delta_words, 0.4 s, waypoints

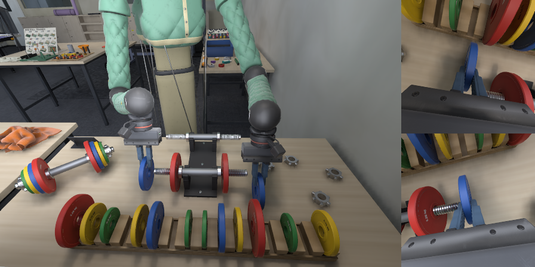R -201 450 447, -2 94 -34, -100 0 5, 15. L 167 471 379, -2 94 -34, -100 0 5, 15. Base. Camera 1365, -2 59 80, 100 3 0

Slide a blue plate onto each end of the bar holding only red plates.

R right 1 up 1 away 6 tipaway 0 close 15 L up 7 away 5 tipaway 0 close 15 B500500500
